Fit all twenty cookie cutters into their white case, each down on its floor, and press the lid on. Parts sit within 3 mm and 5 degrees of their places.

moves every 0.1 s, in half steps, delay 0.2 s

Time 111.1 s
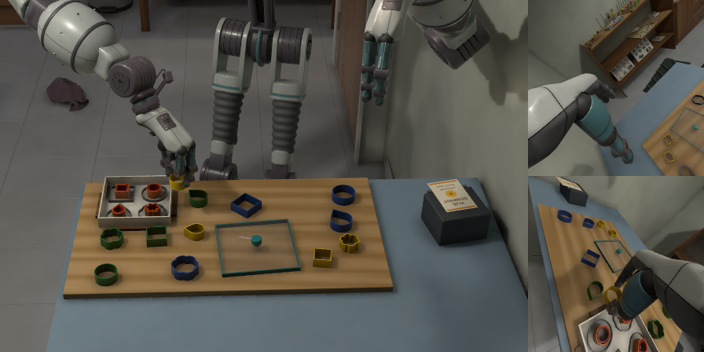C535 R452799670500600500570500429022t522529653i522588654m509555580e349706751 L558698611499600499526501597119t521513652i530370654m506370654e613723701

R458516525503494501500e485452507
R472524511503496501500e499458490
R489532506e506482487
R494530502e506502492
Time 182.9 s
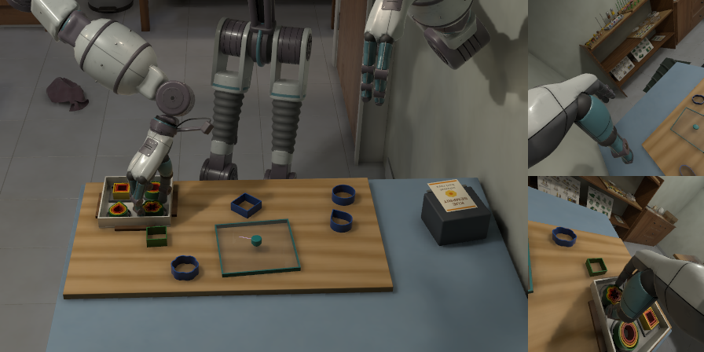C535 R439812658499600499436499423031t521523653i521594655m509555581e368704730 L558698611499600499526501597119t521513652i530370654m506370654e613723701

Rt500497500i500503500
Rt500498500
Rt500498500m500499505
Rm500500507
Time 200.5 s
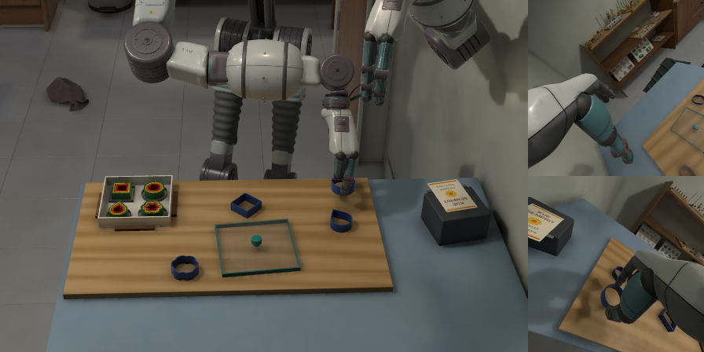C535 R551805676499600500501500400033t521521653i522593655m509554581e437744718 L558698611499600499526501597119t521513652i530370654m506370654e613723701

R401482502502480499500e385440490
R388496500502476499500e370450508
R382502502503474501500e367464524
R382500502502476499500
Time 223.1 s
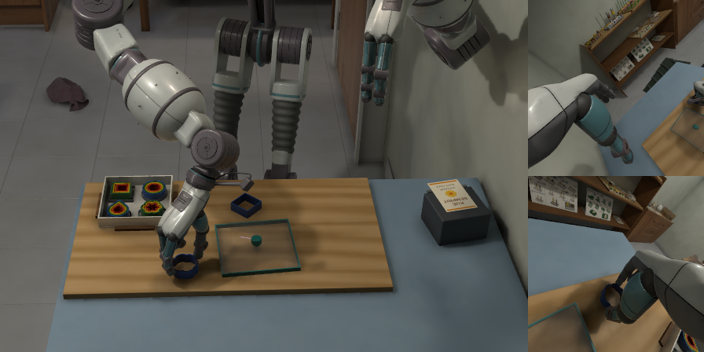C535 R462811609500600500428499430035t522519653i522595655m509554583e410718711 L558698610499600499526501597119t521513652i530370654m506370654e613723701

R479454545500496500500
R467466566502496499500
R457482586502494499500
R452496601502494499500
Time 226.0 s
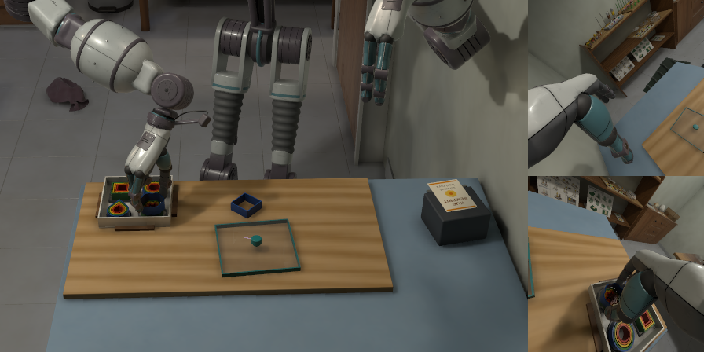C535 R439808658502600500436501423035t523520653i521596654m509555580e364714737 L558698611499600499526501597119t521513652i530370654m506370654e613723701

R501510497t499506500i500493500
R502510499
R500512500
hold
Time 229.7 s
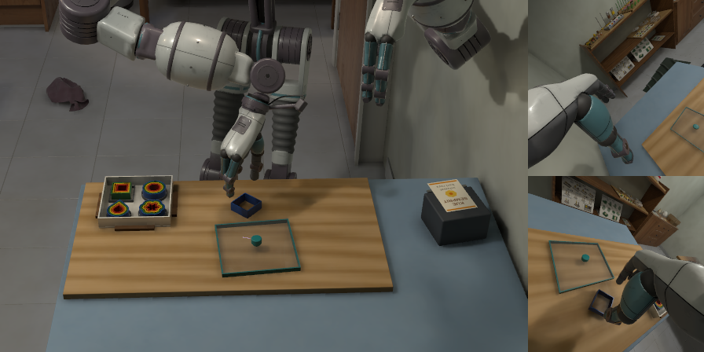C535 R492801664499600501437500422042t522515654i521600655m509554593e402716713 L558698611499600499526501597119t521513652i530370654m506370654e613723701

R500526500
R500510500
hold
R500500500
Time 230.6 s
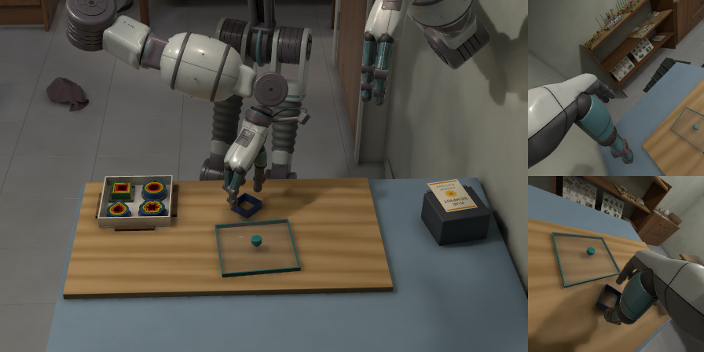C535 R494810664500600501437500422042t522515654i521600655m509554593e405721714 L558698611499600499526501597119t521513652i530370654m506370654e613723701

R500512500
hold
hold
R500500500
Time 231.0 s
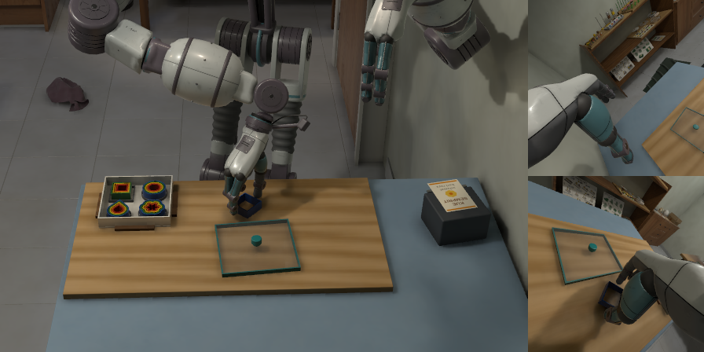C535 R494813664499600500437499422042t522515654i521600655m509554593e406723714 L558698611499600499526501597119t521513652i530370654m506370654e613723701

Rt499501500i500498500
Rt499505500i500495500
Rt500508500i501492500
Rt500510500i500495500
Rt500504500i500495500
Rt500499500i500499500
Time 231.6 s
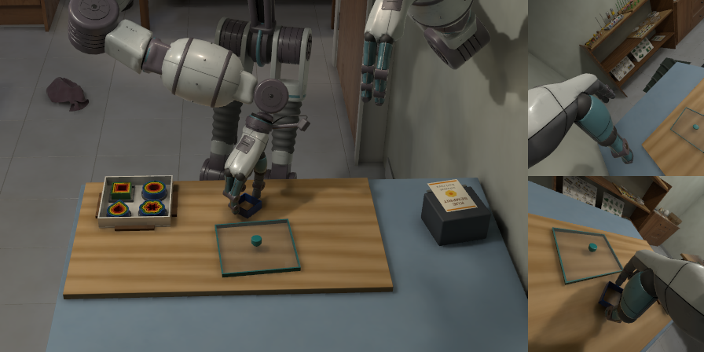C535 R494813664499600500437499422033t521521654i522594655m509554593e406723714 L558698611499600499526501597119t521513652i530370654m506370654e613723701

Rt500501499i500495499m500500499
Rt501505499i501494499m500500496
hold
Rt501506499i501495499m500500496
Rt500506499m500500496
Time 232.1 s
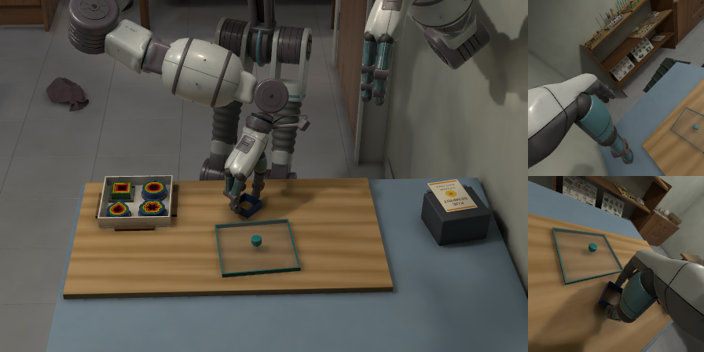C535 R494813664499600500437499422030t522523653i522592654m509554590e406723714 L558698611499600499526501597119t521513652i530370654m506370654e613723701

Rm500500496
Ri500494500m500500496
R500496500
R500480500m500500497
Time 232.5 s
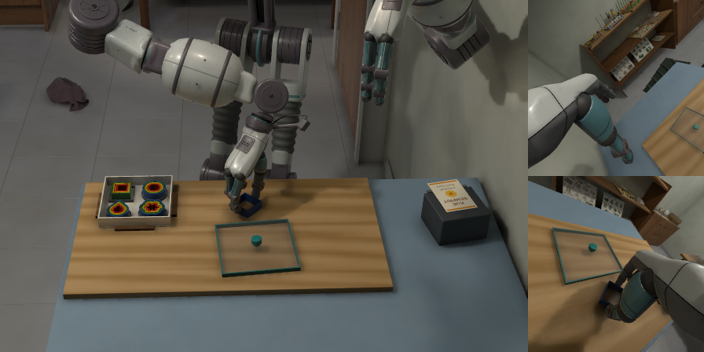C535 R494813664499600500437499422029t522523653i522592654m509554585e406723714 L558698611499600499526501597119t521513652i530370654m506370654e613723701

R498462501
R494454500500498500500m500501498
R484454503500496500500
R462456506500490500500
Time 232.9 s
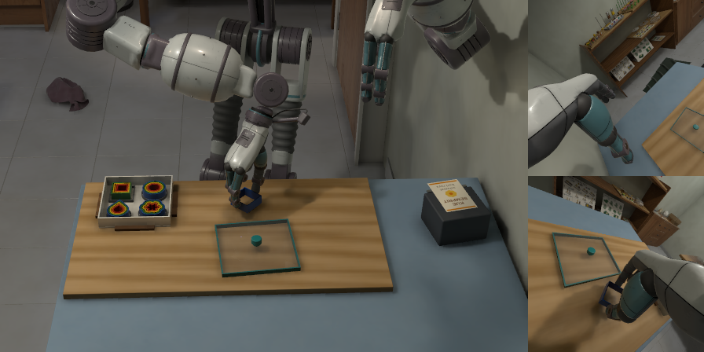C535 R494808664500600499437499422029t522523653i522592655m509554582e405721713 L558698610499600499526501597119t521513652i530370654m506370654e613723701

R439458508500484500500
R415474512502476499500
R398490516502472499500
R387498517502470499500
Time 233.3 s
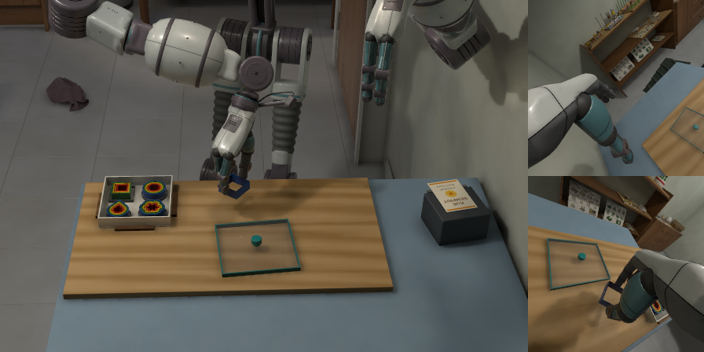C535 R485799666500600499444499417030t522523653i522591655m509555581e396713715 L558698610499600499526501597119t521513652i530370654m506370654e613723701

R388500519500470500500
R389500516500468500500
R392502517500468500500
R389500516500470500500
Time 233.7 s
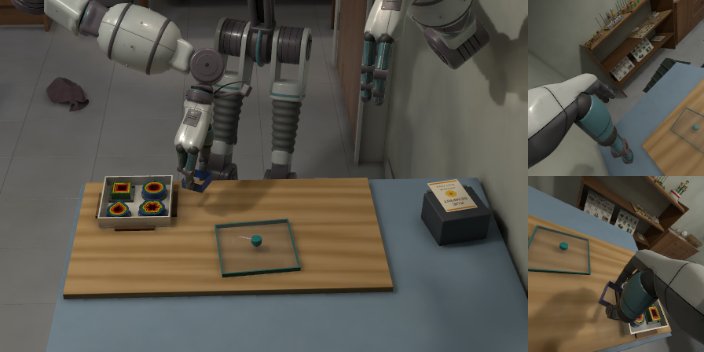C535 R462799669499600500463499407030t522523653i522591655m509555581e372704727 L558698611499600499526501597119t521513652i530370654m506370654e613723701

R389500516502470499500
R387500515502470499500
R391500516499470498500
R408500514499474498500
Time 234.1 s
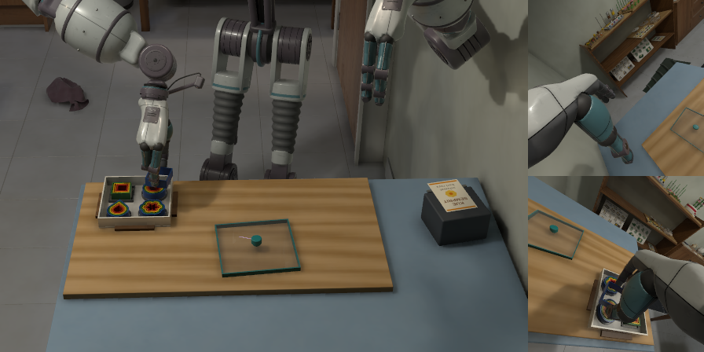C535 R440799673499600500485500401030t522523653i522591655m509555581e352696745 L558698611499600499526501597119t521513652i530370654m506370654e613723701

R426502512502480499500
R451512506502488499500
R469526502500492500500
R487534500e499510503
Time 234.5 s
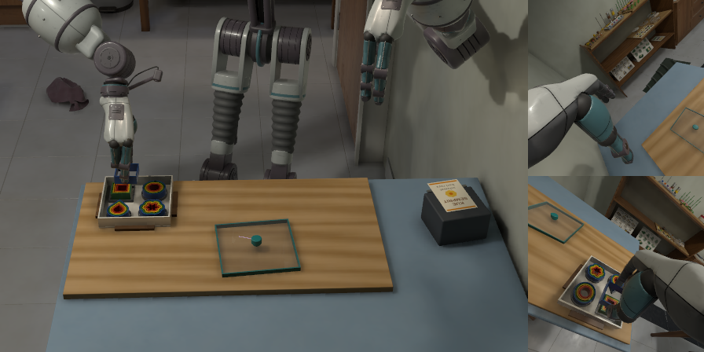C535 R422799676500600500502500400030t521523653i522591655m509555581e340690762 L558697611499600499526501597119t521513652i530370654m506370654e613723701

R494530500
R500520500
hold
hold
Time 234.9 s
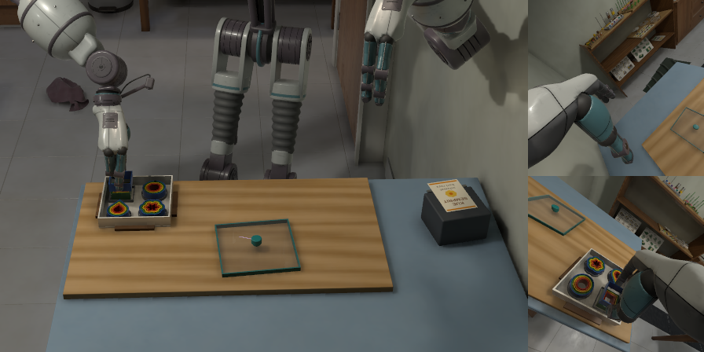C535 R419806676500600500505500400030t521523653i522591655m509555581e339692764 L558698610499600499526501597119t521513652i530370654m506370654e613723701

hold
R500500500
R497502499
hold
R500504500
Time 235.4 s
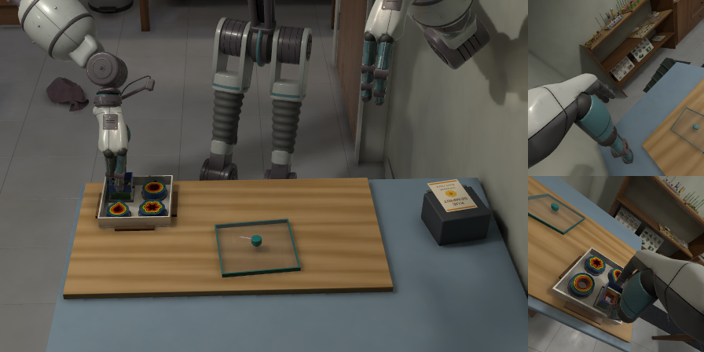C535 R419806676500600500505500400030t521523653i522591655m509555581e339693764 L558698611499600499526501597119t521513652i530370654m506370654e613723701

R501504502
R500506500
R500508500
R502510499
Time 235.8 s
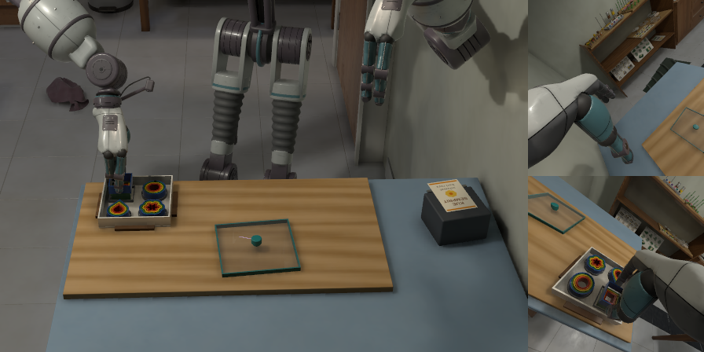C535 R419807676500600500505500400030t521523653i522591655m509555581e339693764 L558698611499600499526501597119t521513652i530370654m506370654e613723701

R502508499
R502504499
R500502500
hold
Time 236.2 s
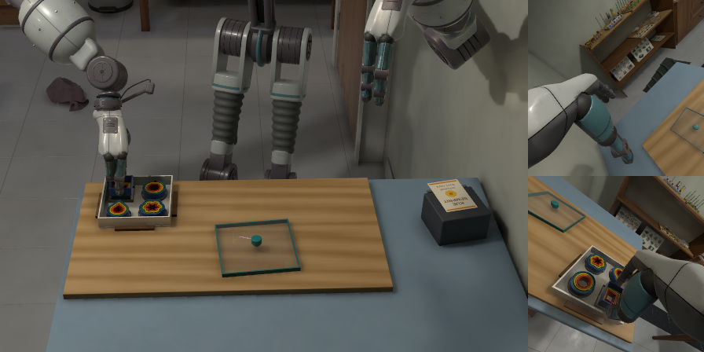C535 R419808676500600500505500400030t521523653i522591655m509555581e339694764 L558698611499600499526501597119t521513652i530370654m506370654e613723701

hold
Rt500504500i501496499
Rt500501500i500498500
Rt500499500i500501500
hold
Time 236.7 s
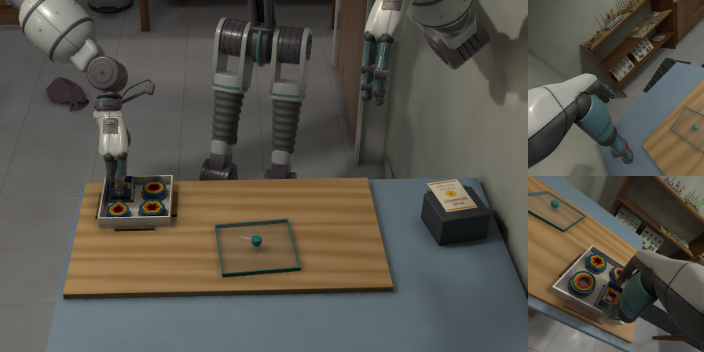C535 R419808676500600500505500400030t522523653i522592655m509555581e339694764 L558698611499600499526501597119t521513652i530370654m506370654e613723701

Rt500499500i500501500
Rt500498500
Rt500495500i500503500
hold
Rt500494500
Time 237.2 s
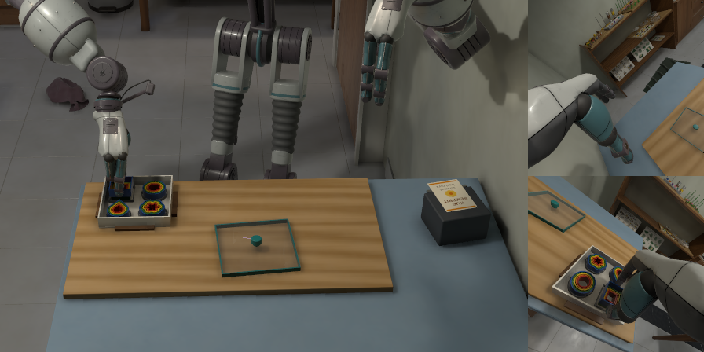C535 R419808676500600500505500400031t522523653i521594655m509555581e339694764 L558698611499600499526501597119t521513652i530370654m506370654e613723701

Rt500494500
Rt500494500
Rt500494500
hold
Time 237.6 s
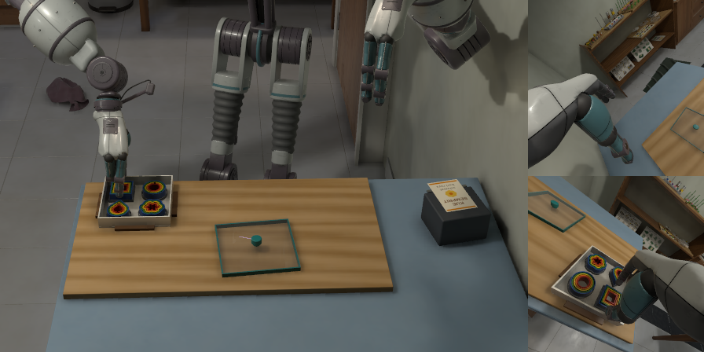C535 R419808676500600500505500400035t522521653i521596655m509555581e339694764 L558698610499600499526501597119t521513652i530370654m506370654e613723701

Rt500494501
hold
R501498502t499498501i500498500m500499512
R501482502t499503501i500494500
R501464502t499504500
R506452498t500505500i501494500
R513456494t500505500i500495500
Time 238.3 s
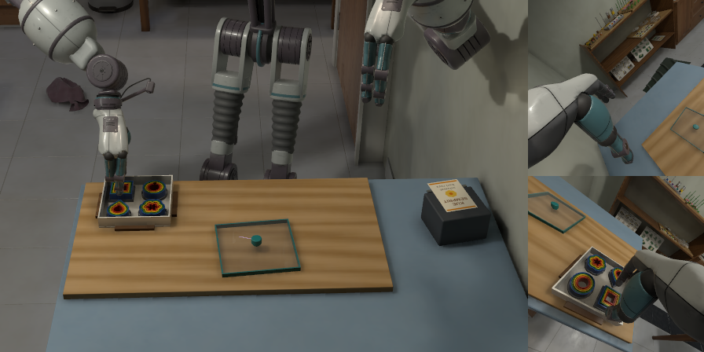C535 R419806676500600500505500400032t521521654i522593655m509554592e339694764 L558698610499600499526501597119t521513652i530370654m506370654e613723701

R530472483500498500500t500504500i500497500
R549488471500496500500t501500500e526492451
R570498457500496500500t501504499i501495499m500500499e542498429
R584498448500496500500t500503500i500499500m499500500
